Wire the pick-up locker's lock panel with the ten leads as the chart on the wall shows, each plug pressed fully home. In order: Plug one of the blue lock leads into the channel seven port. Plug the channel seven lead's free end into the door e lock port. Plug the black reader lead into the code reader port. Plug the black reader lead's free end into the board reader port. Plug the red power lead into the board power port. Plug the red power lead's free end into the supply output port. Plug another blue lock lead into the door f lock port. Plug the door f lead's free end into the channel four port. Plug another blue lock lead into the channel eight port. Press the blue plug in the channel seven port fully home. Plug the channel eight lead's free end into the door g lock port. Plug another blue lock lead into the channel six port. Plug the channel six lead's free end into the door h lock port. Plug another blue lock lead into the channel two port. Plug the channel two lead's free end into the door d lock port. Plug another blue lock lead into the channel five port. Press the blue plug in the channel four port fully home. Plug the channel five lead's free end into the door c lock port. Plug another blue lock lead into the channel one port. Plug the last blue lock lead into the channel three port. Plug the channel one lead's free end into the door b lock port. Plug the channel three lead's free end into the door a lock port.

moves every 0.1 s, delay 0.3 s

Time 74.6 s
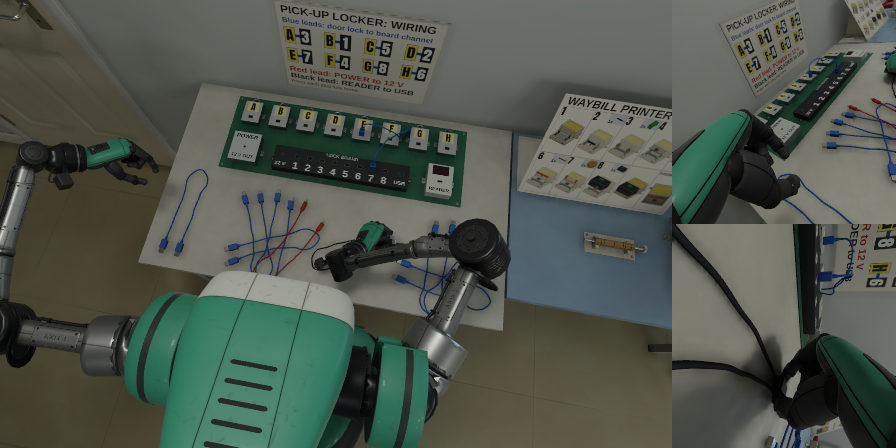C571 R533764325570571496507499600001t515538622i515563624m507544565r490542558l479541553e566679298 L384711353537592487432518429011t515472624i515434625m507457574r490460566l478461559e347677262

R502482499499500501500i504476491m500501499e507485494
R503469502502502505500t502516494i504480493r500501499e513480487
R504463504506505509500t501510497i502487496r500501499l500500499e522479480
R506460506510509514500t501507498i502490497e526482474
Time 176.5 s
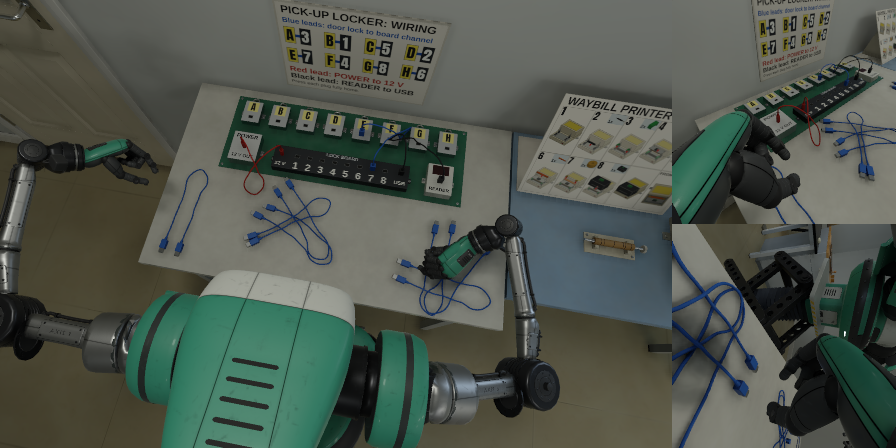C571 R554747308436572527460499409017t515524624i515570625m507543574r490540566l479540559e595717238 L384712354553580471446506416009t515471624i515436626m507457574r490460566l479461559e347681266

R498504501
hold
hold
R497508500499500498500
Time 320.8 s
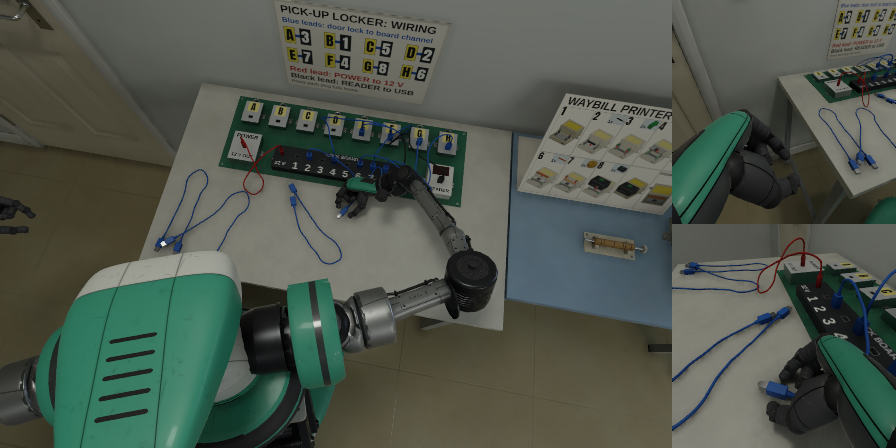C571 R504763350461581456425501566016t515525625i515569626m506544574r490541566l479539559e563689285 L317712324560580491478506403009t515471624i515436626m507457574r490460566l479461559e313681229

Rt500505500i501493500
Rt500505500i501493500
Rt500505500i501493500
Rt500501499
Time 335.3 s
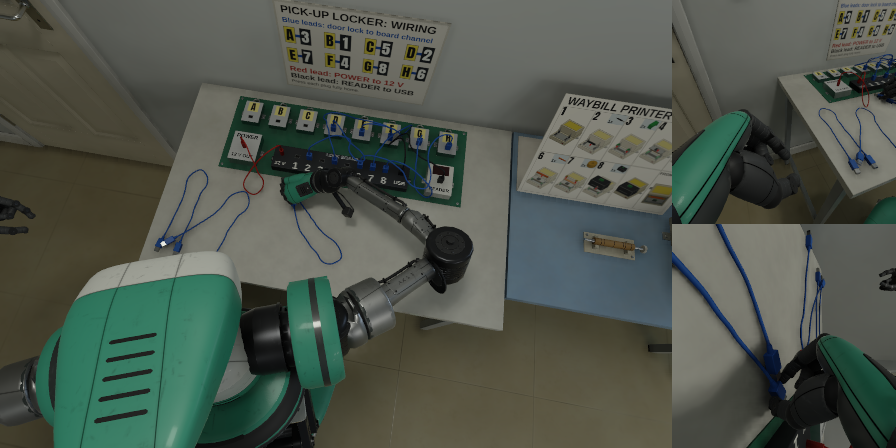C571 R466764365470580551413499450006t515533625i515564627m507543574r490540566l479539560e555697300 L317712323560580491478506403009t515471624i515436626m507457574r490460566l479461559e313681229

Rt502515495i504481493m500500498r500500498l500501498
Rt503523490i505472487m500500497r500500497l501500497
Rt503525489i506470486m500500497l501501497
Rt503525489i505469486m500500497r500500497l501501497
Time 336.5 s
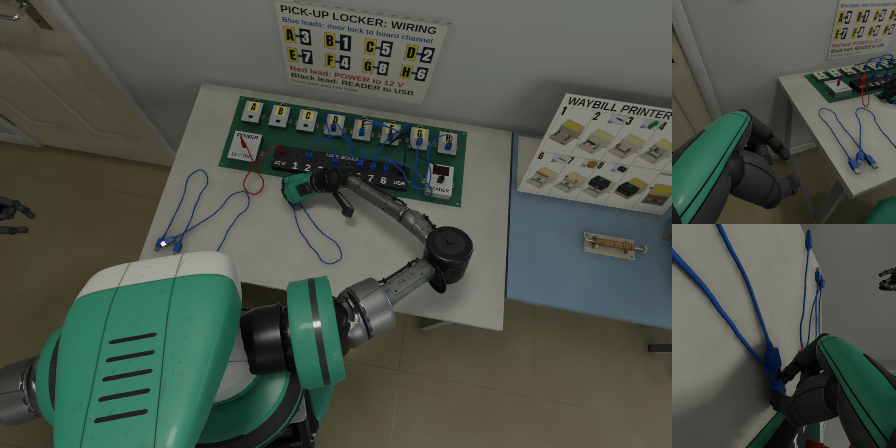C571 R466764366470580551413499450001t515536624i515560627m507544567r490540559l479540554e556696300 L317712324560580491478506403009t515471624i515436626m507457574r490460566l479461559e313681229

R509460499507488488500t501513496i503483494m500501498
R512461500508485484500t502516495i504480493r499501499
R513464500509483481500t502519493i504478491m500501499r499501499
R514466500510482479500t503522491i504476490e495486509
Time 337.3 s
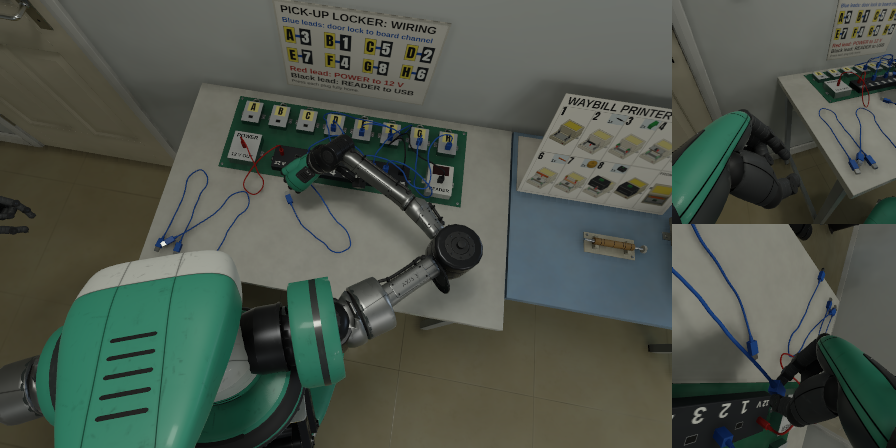C571 R474736366479578559439537429003t515535624i515559626m507545563r490542556l478542551e556687301 L317712324560580491478506403009t515471624i515436626m507457574r490460566l479461559e313681229

R526486499507481476500i504472487
R527489500506481475500
R528493500506481475500
R528495499505481474500
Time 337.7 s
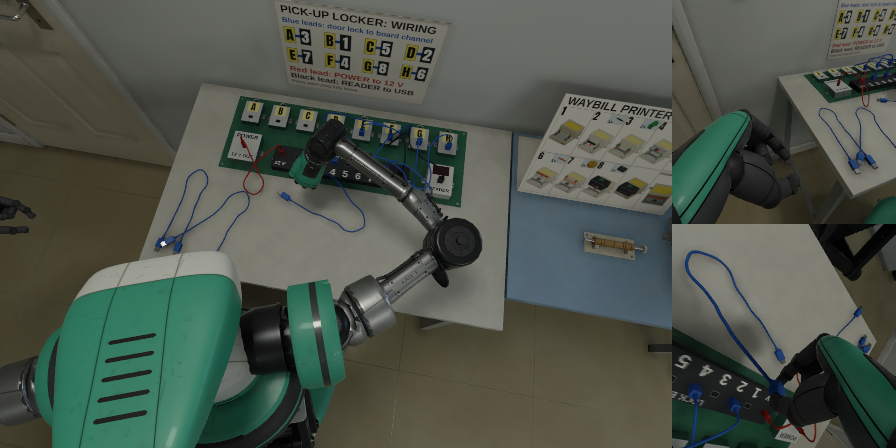C571 R483727366487576564475560424002t515535624i517559627m507545562r490543556l478542551e554684303 L317712324560579491478506403009t515471624i515436626m507457574r490460566l479461559e313681229

R529497499504482474500
R529499500504482474500
R530500500504483474500t505526489
R530501500503483473500
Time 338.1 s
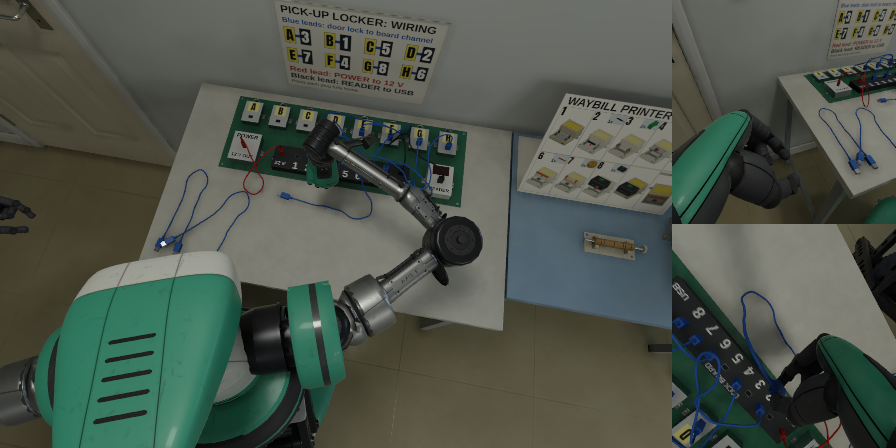C571 R495724366495573568518567428002t515535624i516559626m507545562r490543556l478542551e554683303 L317712324560580491478506403009t515471624i515436626m507457574r490460566l479461559e313681229

R530503501502483473500
R530505504501484473500
R527509509500484473500
R520514514500485473500e499502503
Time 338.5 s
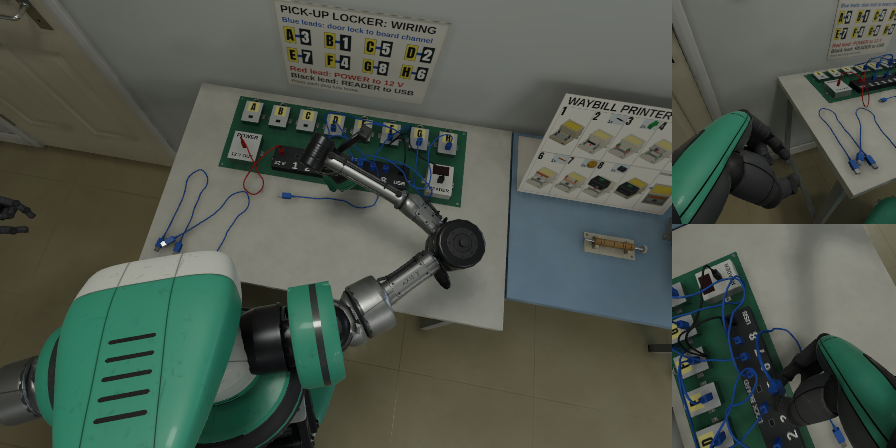C571 R506724367503570572553559440002t516535624i516559626m507545562r490543556l478542551e556683301 L317712324560580491478506403009t515471624i515436626m507457574r490460566l479461559e313681229

R504520519500485474500
R488522522499486475500
R477525522499487476500e471499539
R475527520499489479500e466493540
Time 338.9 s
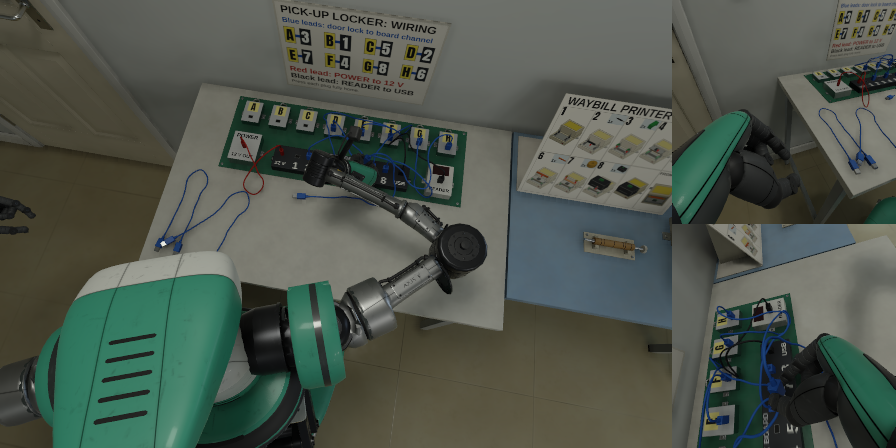C571 R518728371512565575586531459002t517535624i516559626m507545562r490543556l478542551e556685301 L317712324560580491478506403009t515471624i515436626m507457574r490460566l479461559e313681229

R479528517499492486500e467493534
R485531513499496493500t501526489i505471487e474499525
R492529508
R496523504
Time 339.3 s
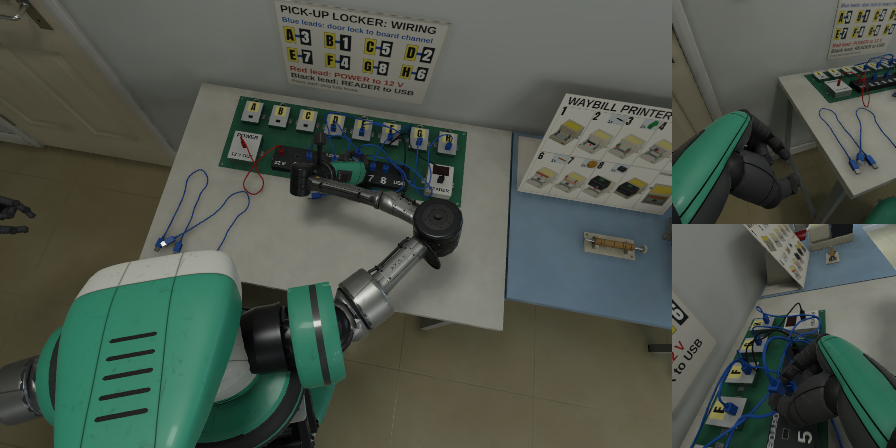C571 R509738380519561577597502475002t517535624i516559626m507545562r490543556l478542551e543684316 L317712324560580491478506403009t515471624i515436626m507457574r490460566l479461559e313681229

R499513501500500500500
Rt501519493i503478491
Rt500513496i501484494
hold
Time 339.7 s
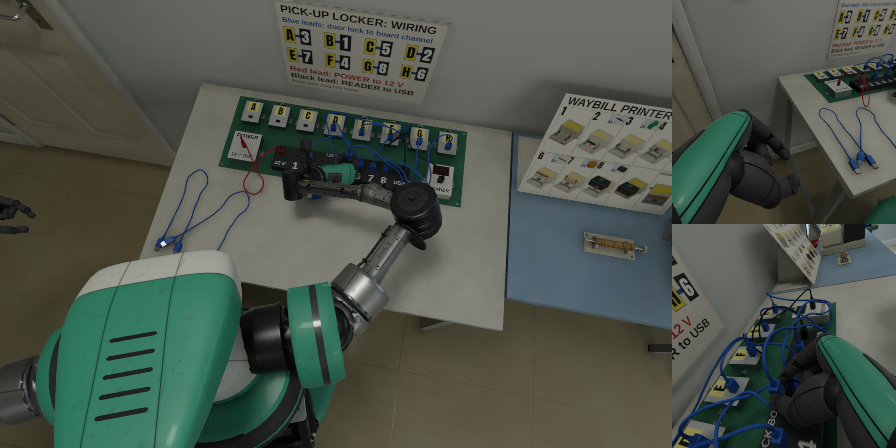C571 R506749383520561577597498476002t516535624i517559627m507545562r490543556l478542551e538686321 L317712324560580491478506403009t515471624i515436626m507457574r490460566l479461559e313681229

hold
hold
hold
R498502498501501503500
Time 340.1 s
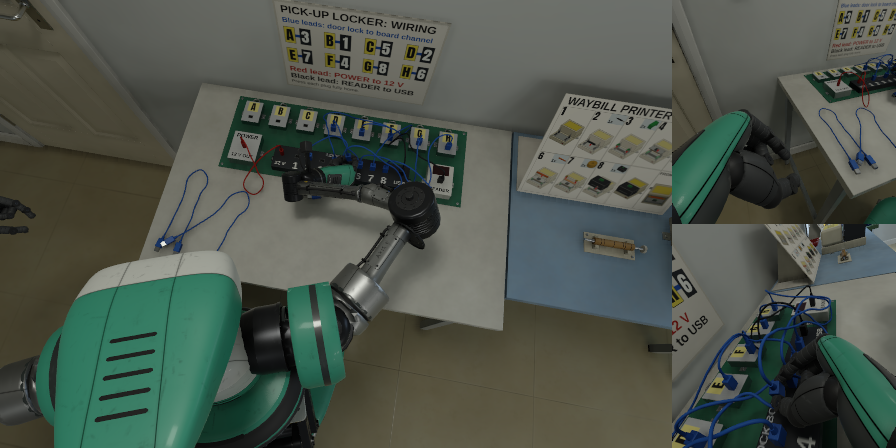C571 R506749383520561577597498477003t513534624i516559626m507545562r490543556l478542551e538686321 L317712324560580491478506403009t515471624i515436626m507457574r490460566l479461559e313681229

R496504497502502507500
R498505497503503509500
R501505498503502508500
R502503499501501505500
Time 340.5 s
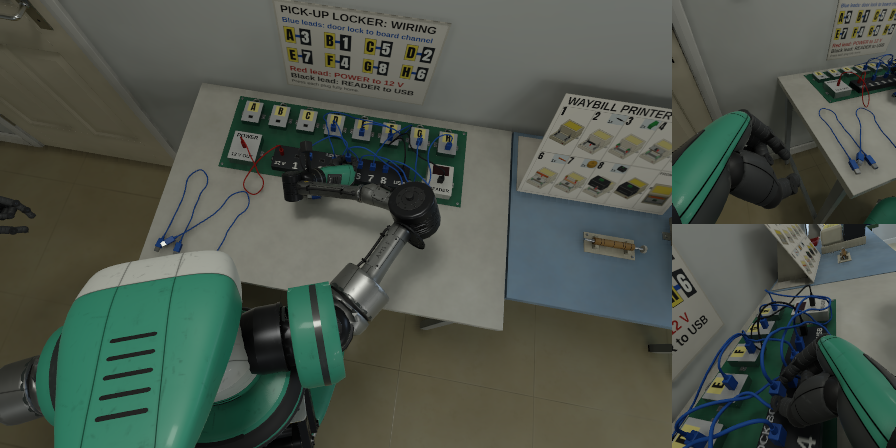C571 R506750383519561577597501476003t513534625i515559626m507545562r490543556l478542551e538686320 L317712324560580491478506403009t515471624i515436626m507457574r490460566l479461559e313681229

R501501500
hold
hold
R500501500
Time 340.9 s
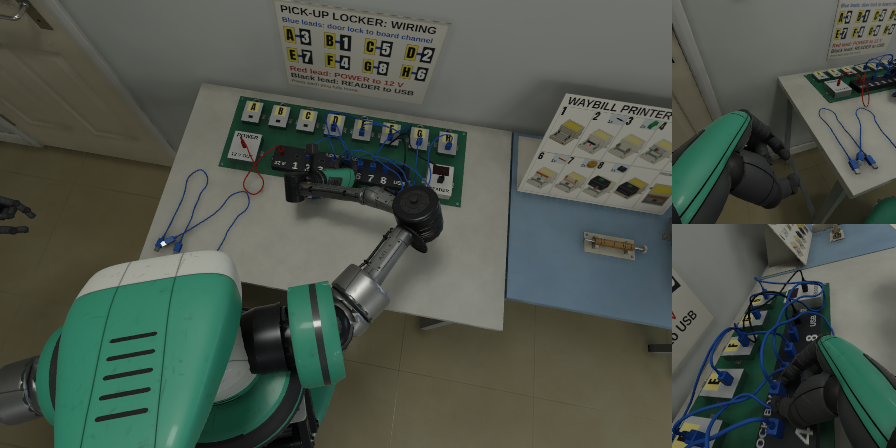C571 R506751382515561578596510473003t513534625i515559626m507545562r490543556l478542551e540687319 L317712324560580491478506403009t515471624i515436626m507457574r490460566l479461559e313681229

hold
R500503500501500500500
R500504500
R500505500
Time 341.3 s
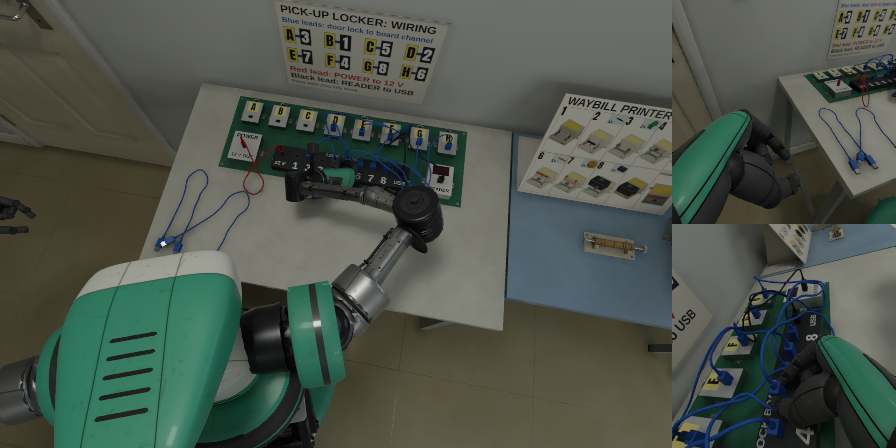C571 R506752382515561578596510473003t513534625i515559626m507545562r490543556l478542551e540687319 L317712324560580491478506403009t515471624i515436626m507457574r490460566l479461559e313681229

R500505500
hold
Rt503516495i503482494
Rt503519493i504480492
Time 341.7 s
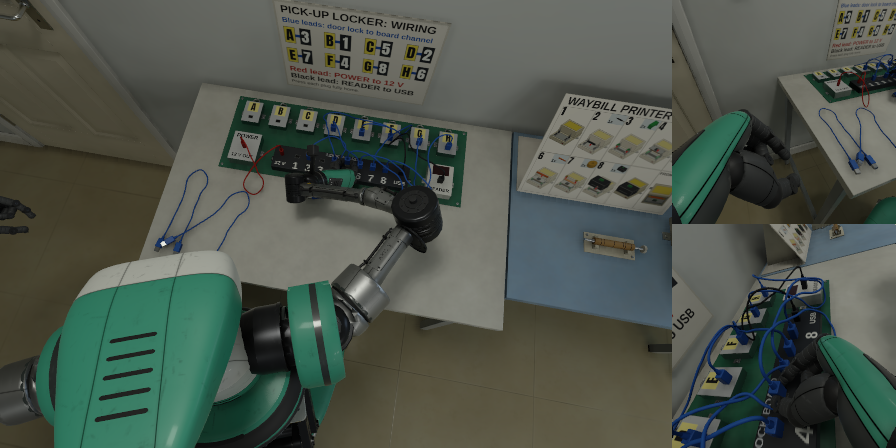C571 R506753382515560579596511473003t514534625i516559626m507545562r490543556l478542551e540688319 L317712324560580491478506403009t515471624i515436626m507457574r490460566l479461559e313681229

Rt503522492i504477491
R500502500t504527489i505472487
R500502500500499499500t504534484i504465481
R499503500501498498500i503465481
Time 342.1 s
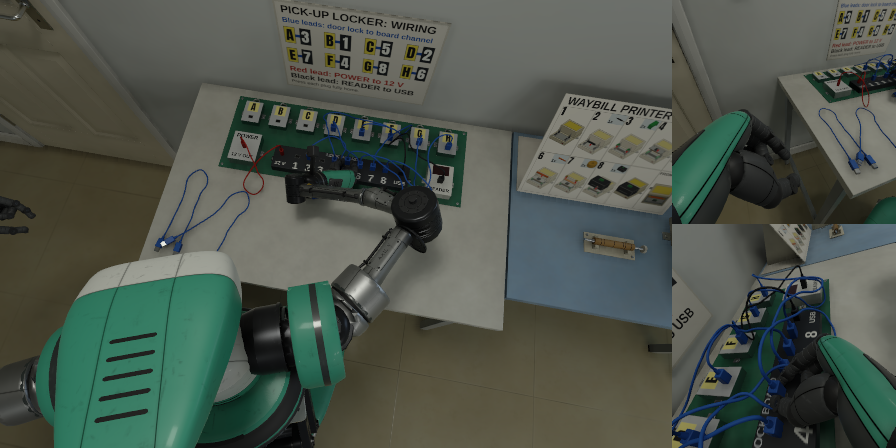C571 R506754382515560579596511473003t515534625i519559627m507545562r490543556l478542551e540688319 L317712324560580491478506403009t515471624i515436626m507457574r490460566l479461559e313681229

R498506500501498499500t505534484
R497508501
R497509501
R496510501
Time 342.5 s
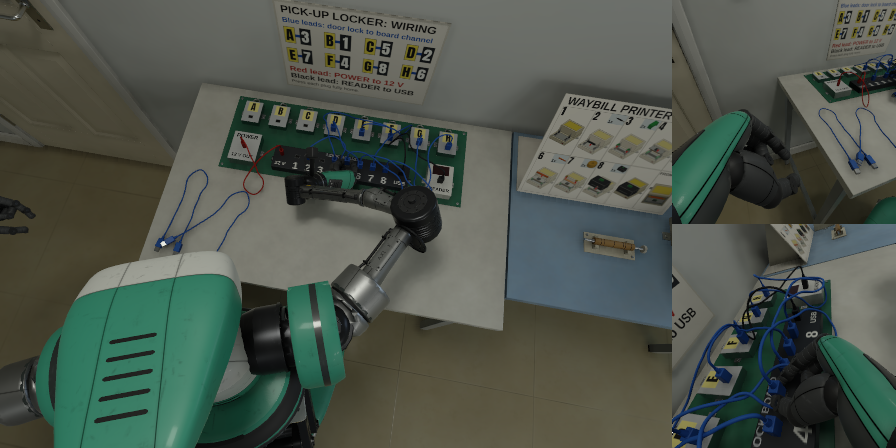C571 R505754382515559580596510475002t514535624i516559626m507545562r490543556l478542551e539689320 L317712324560580491478506403009t515471624i515436626m507457574r490460566l479461559e313681229

R496511501
R495512502
R495512502
R495511501
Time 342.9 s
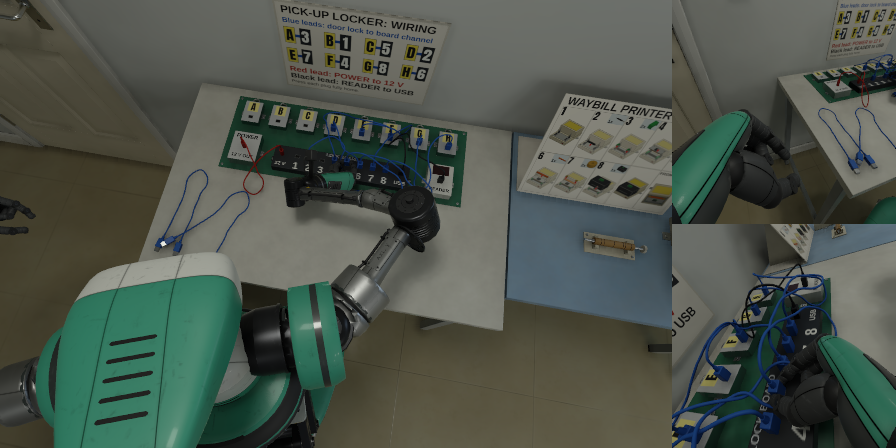C571 R505755382516558580596509475002t515535624i517559626m507545562r490543556l478542551e539689320 L317712323560580491478506403009t515471624i515436626m507457574r490460566l479461559e313681229

hold
hold
hold
R498505501
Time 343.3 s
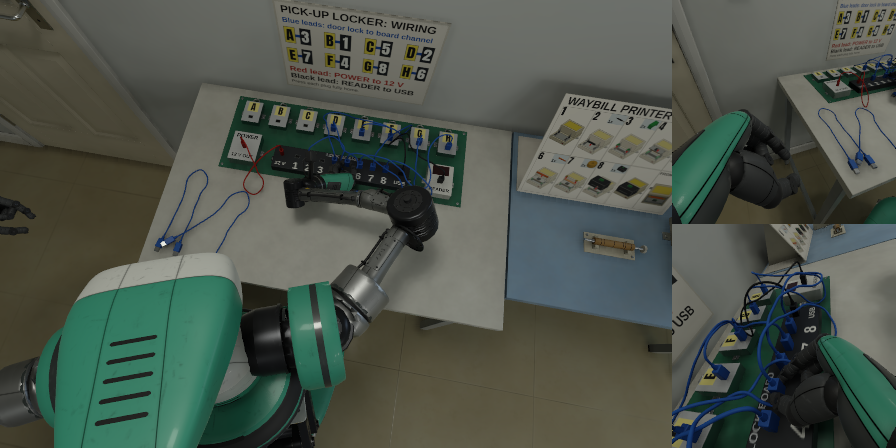C571 R505757382516557580596509474001t516537624i517561627m507545562r490543556l478542551e538690321 L317712323560580491478506403009t515471624i515436626m507457574r490460566l479461559e313681229

R501502501
R501500501
R500498501
hold
hold
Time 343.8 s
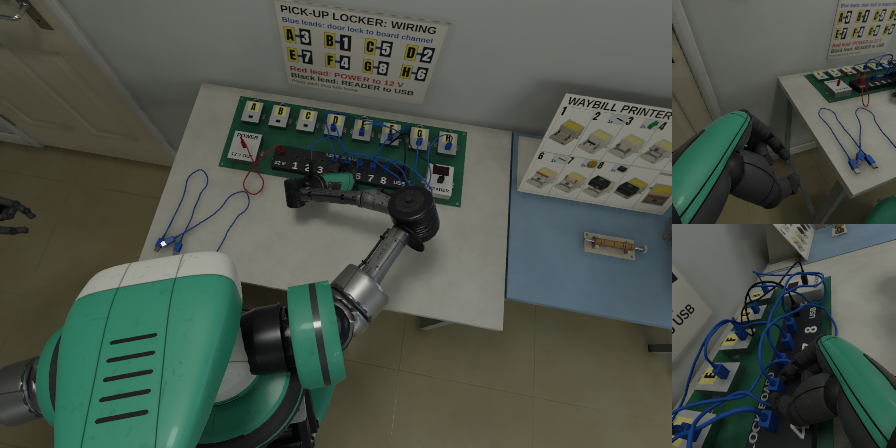C571 R505756382515558580596509475001t515536624i516561627m507545562r490543556l478542551e539690320 L317712324560580491478506403009t515471624i515436626m507457574r490460566l479461559e313681229

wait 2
R500500500t504529487i506466483m500500501l500500501
Rt502515494i503481492m499500504r500500503l500500503
R501501500t501497500i500499498m499499509r500498504l500499505
R501499499t501491501i499506499m500499507r500497508l501498505
R500492494t501491501i499506499l501498504
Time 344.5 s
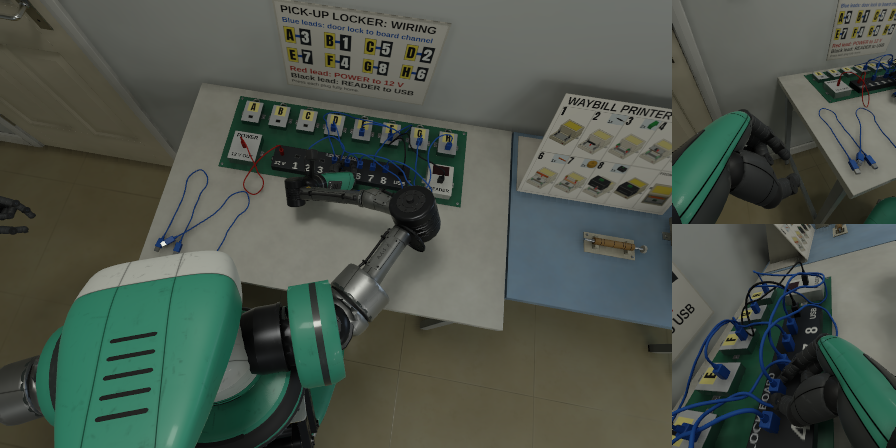C571 R505756382515559580596510475001t514536624i516560627m507545562r490543556l478542551e539689320 L317712324560580491478506403009t515471624i515436626m507457574r490460566l479461559e313681229

R498483487t500492500i498506499m500500502r500499505
R496473479t500494500i499505500m500500502l500500502
R494464475499500499500t500495500r500500502l500500502e509484492
R491452481496498498500t499500500i500500501m500500502e504469495
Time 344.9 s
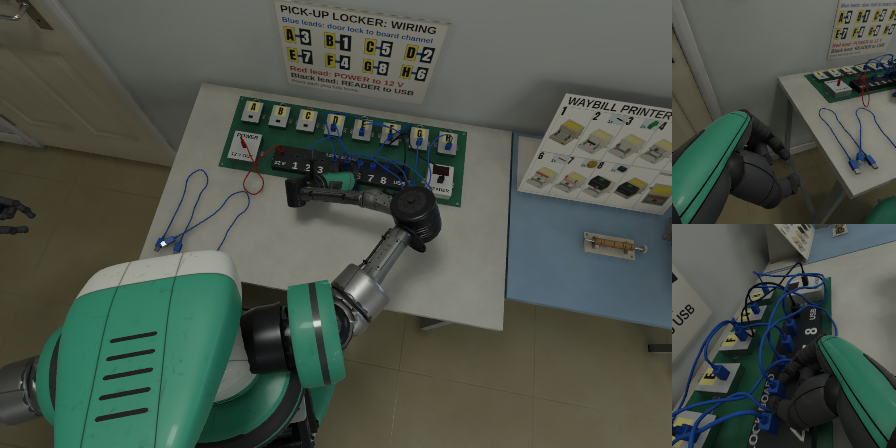C571 R505754381514559580596510475010t515529625i516565625m507544571r490540564l478540557e541688319 L317712324560580491478506403009t515471624i515436626m507457574r490460566l479461559e313681229

R486449491492496497500t500502500i500498500e495455500
R477470505490495496500t500503500m500500502l501499501e480463512
R470497515490496496500e468476522
R479522518492497497500e468491522
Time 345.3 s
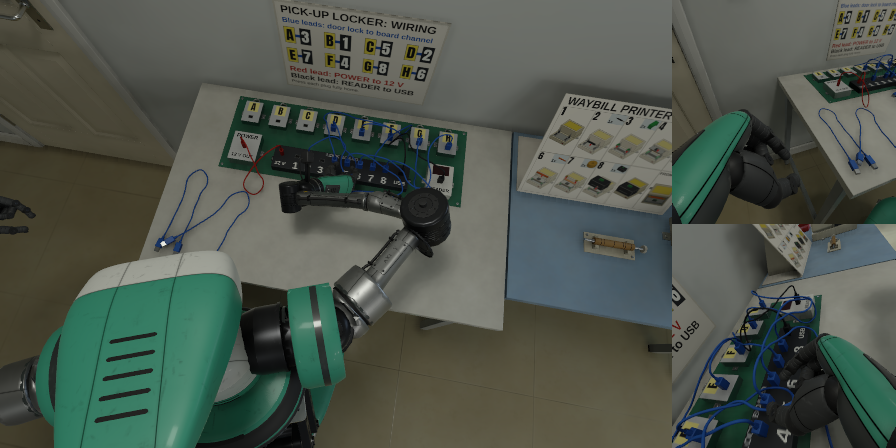C571 R502738372513561578597508477016t515525624i515568626m507544573r490540566l478540559e542677316 L317712324560580491478506403009t515471624i515436626m507457574r490460566l479461559e313681229

R492530516495498499500e479499514
R501530511e488507509
R502523508e494510506
R501512505
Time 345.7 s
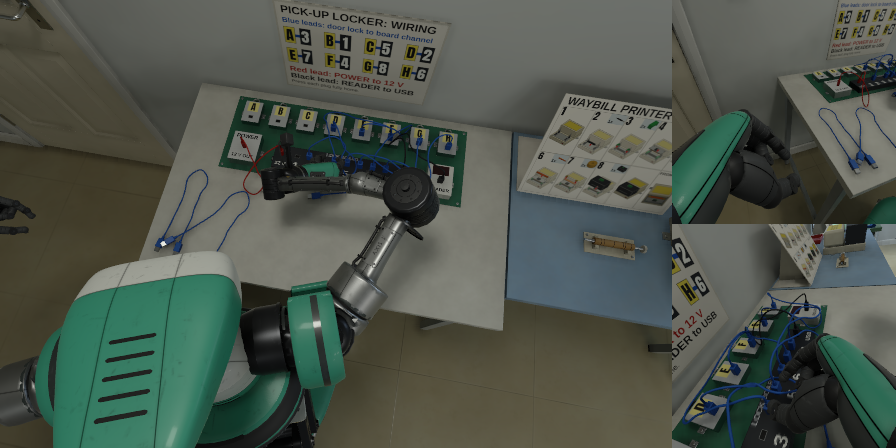C571 R493739378513570570598500482013t515527624i515567625m507544574r490540566l479539560e531671324 L317712324560579491478506403009t515471624i515436626m507457574r490460566l479461559e313681229

hold
hold
hold
R502503501
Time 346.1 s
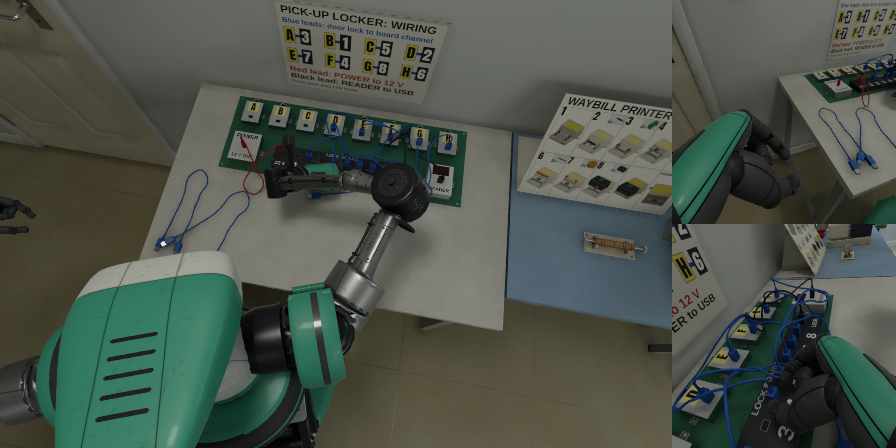C571 R494747380512571570598500482013t515527624i515567625m507544574r490540566l479539560e529674325 L317712324560580491478506403009t515471624i515436626m507457574r490460566l479461559e313681229

R503508504
R504512506
R504512506
R505511505
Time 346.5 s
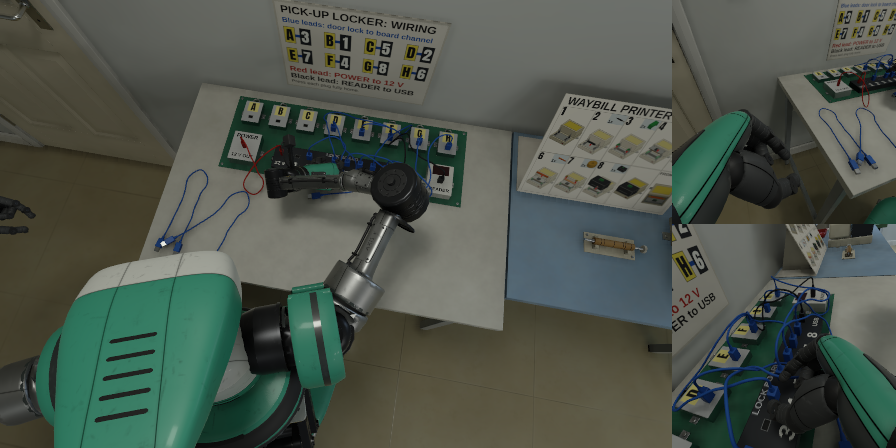C571 R494748381512571570598500483013t515527624i515567625m507544574r490540566l479539560e529675326 L317712324560580491478506403009t515471624i515436626m507457574r490460566l479461559e313681229

R504510505
R504509504500500499500
R502507503
R501504502
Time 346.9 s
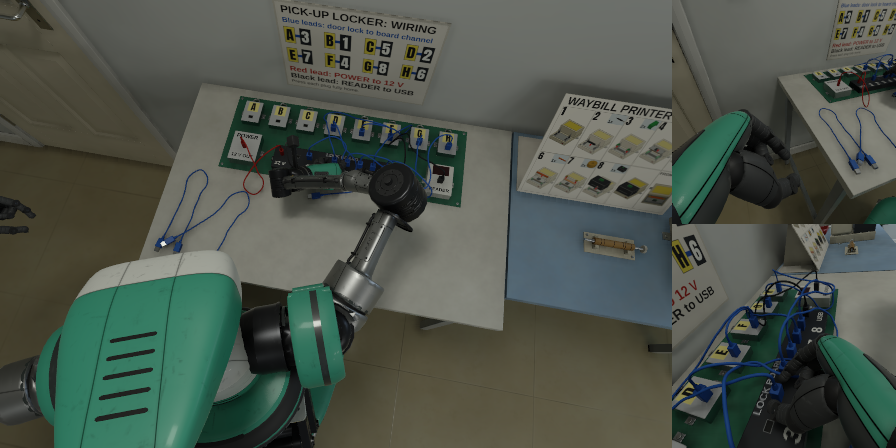C571 R496753384512571570598500483013t515527624i515566625m507544574r490540566l479539560e528677326 L317712324560580491478506403009t515471624i515436626m507457574r490460566l479461559e313681229

hold
R502501501i500502501
hold
Rt500503500i500500501
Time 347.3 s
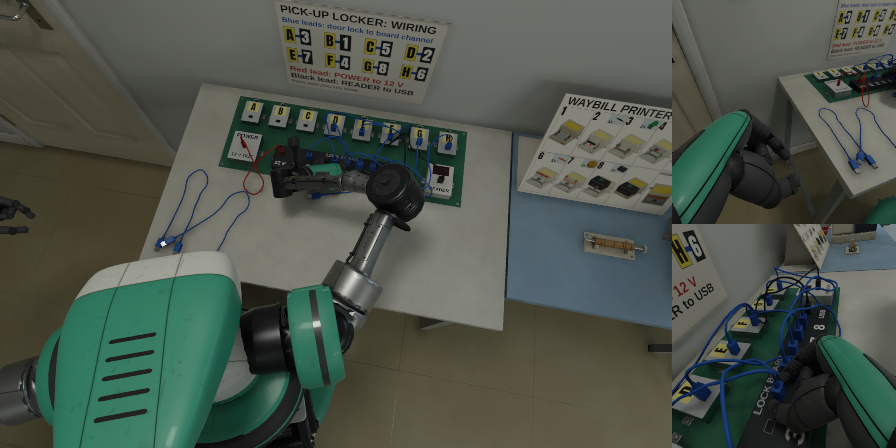C571 R496755384513571570598499483012t515527624i515565625m507544574r490540566l479539560e527678327 L317712324560579491478506403009t515471624i515436626m507457574r490460566l479461559e313681229

Rt500505500i500496500
Rt500505500i500495500
Rt500505500i501494500
Rt500505500i501495500
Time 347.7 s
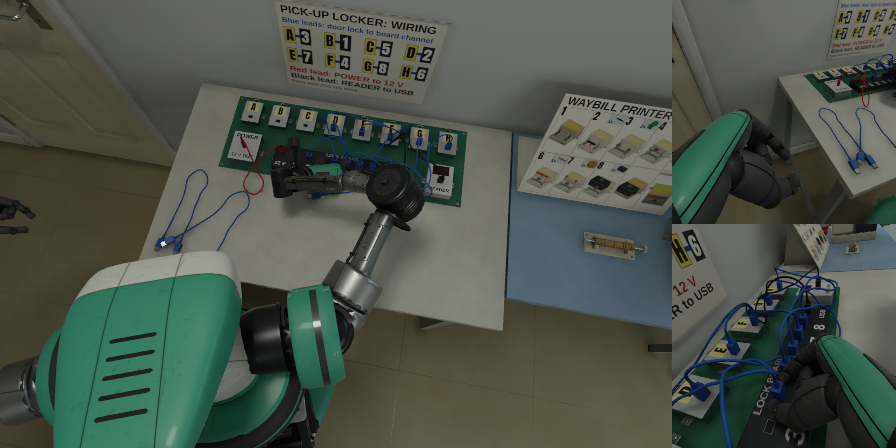C571 R496755384513571570598499483009t515529624i515563626m507544574r490540566l479539560e528678327 L317712324560580491478506403009t515471624i515436626m507457574r490460566l479461559e313681229

Rt500505499i501494499
Rt501516495i502484494m500500497r500500497l500500498
Rt502526490i504475489
Rt503528489i505473488m500500497r500500497l501500497
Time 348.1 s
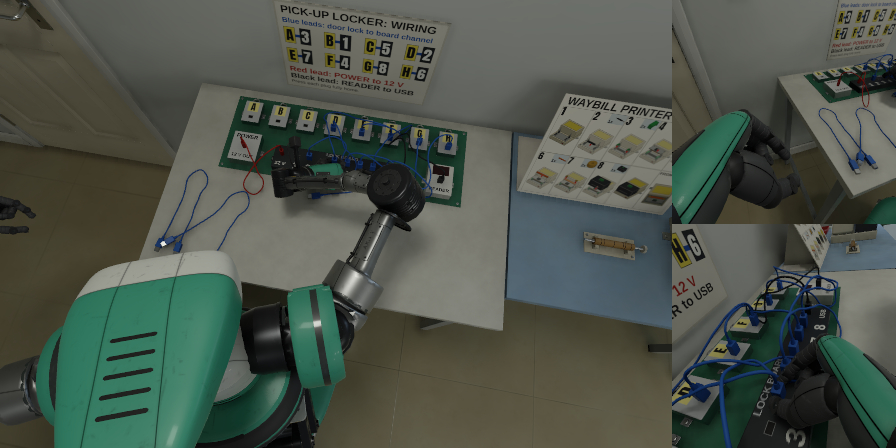C571 R497755384513571570598499483005t515532625i516560626m507544574r490540566l479539560e528678327 L317712324560580491478506403009t515471624i515436626m507457574r490460566l479461559e313681229

Rt503527489m500500497r500500497l501501497
Rm500500497r500500497
Rm500500497r500500497l501500498
Rm500500497r500500497l500500498
Rt503530487i505470485m500500497l500500498
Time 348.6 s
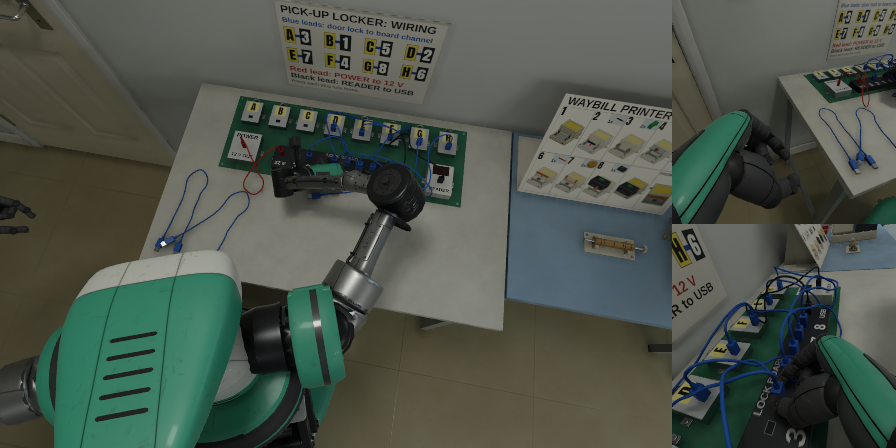C571 R497755384513571569598499483002t515534625i517558626m507544571r490540563l479539557e528678327 L317712324560580491478506403009t515471624i515436626m507457574r490460566l479461559e313681229

R500499500501501502500t504533485i506467483m500500497r500501497l500500498
R499500500501503503500t504534484i506466482m500500497l500501498
R498501499m500500497r500501498
R498503499m500501498
R498505500
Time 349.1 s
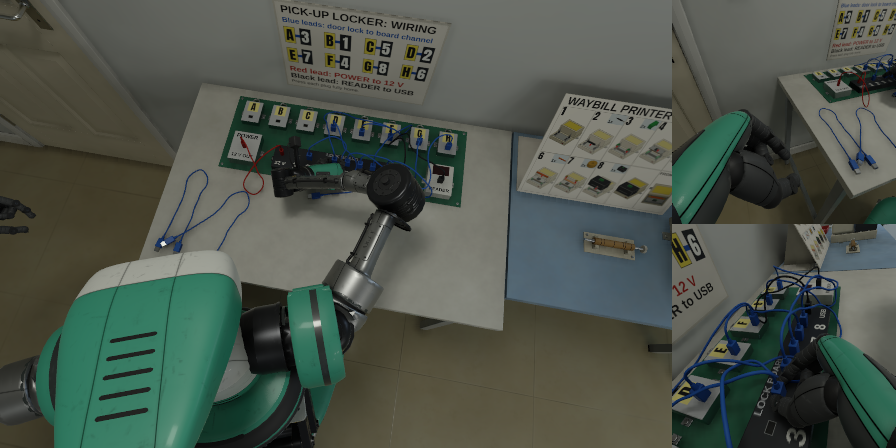C571 R497755385512570570598501481002t514534624i516558626m507544566r490540558l479540553e528678327 L317712324560580491478506403009t515471624i515436626m507457574r490460566l479461559e313681229

R497507500m500501499r500501499l500501499
R497508500
R497509500
R497510500r499502499
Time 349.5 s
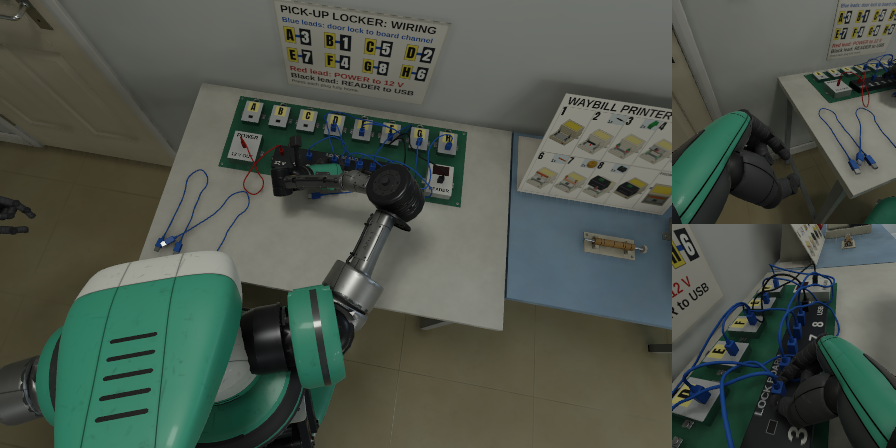C571 R496755385513570570598502480002t514535624i517559626m507545563r490541557l479541552e527679327 L317712324560580491478506403009t515471624i515436626m507457574r490460566l479461559e313681229

R497510500
hold
hold
R499505501
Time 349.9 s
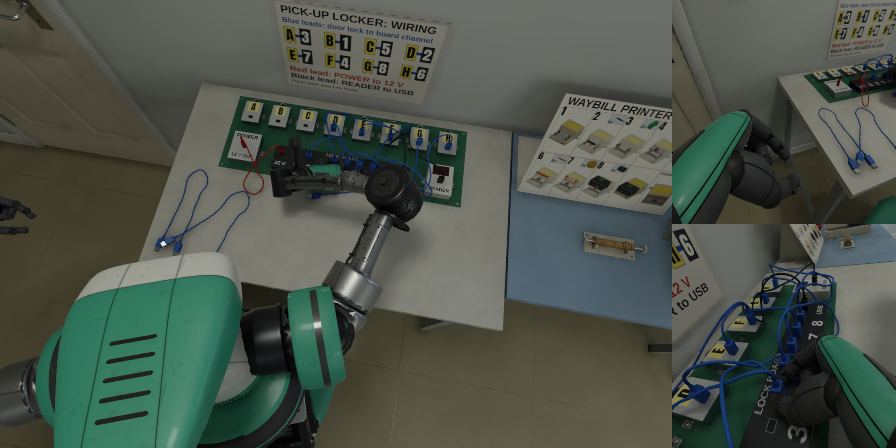C571 R496756384514569571598502479002t516535624i517559626m507545563r490542556l478542551e527679327 L317712323560580491478506403009t515471624i515436626m507457574r490460566l479461559e313681229

R501500500
R501498500
R500497500
hold
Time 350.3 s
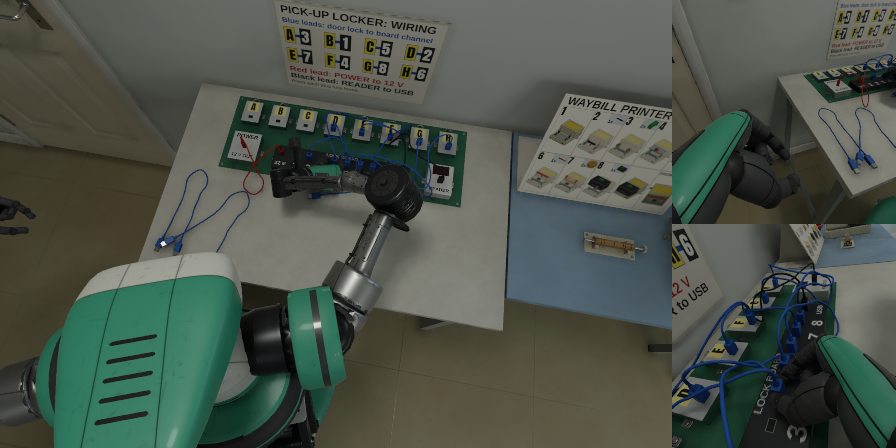C571 R496756384514570571598502479002t516536624i517560626m507545563r490543556l478542551e527679327 L317712323560580491478506403009t515471624i515436626m507457574r490460566l479461559e313681229

hold
hold
hold
hold
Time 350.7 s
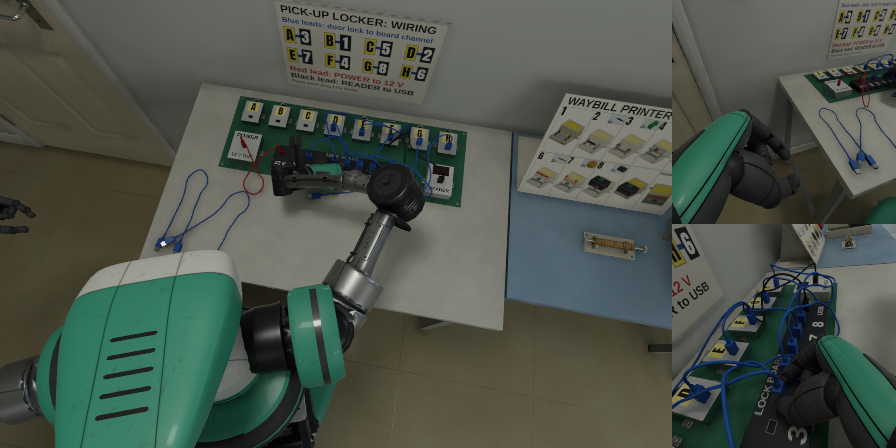C571 R496755385513571570598502480002t515535624i516559626m507545563r490543556l478542551e528678327 L317712324560580491478506403009t515471624i515436626m507457574r490460566l479461559e313681229

hold
R500497499
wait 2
Rt505532485
R500498498t504524490i505474488m500500502r500499502l500499501
Rt502506497i501492496m500498506r500499504l500499503
R500497497t501494500i500505499m500497508r501497507l501497506
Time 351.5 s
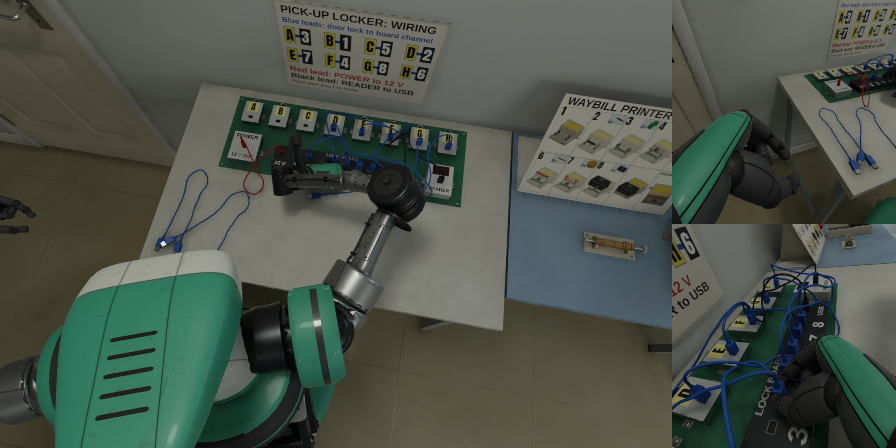C571 R496755385513571570598502480002t514535624i516559626m507545563r490543556l478542551e528678327 L317712324560580491478506403009t515471624i515436626m507457574r490460566l479461559e313681229

R499490493t501492500i499507499m499499508r500498508l501498507
R497480488t501493501i499508500l501499505
R496470482500501501500m499501503
R496465479500502503500t500499500i500502500m500500502l500500501
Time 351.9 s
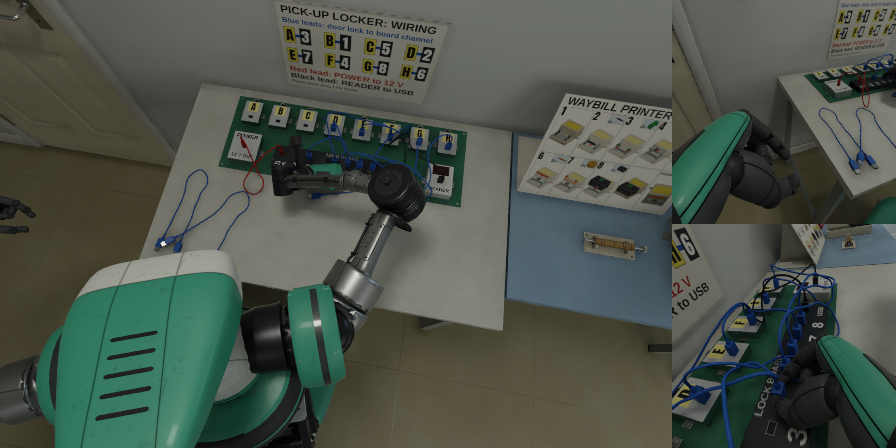C571 R496754384513570570598502480005t514532624i516561625m507543569r490541561l478539555e528678327 L317712324560580491478506403009t515471624i515436626m507457574r490460566l479461559e313681229

R498468482501508512500i500499500r500500501l500500501
R499476488502515523500e521492483
R500482493502521528500e522499483
R500485496502523529500e518501485
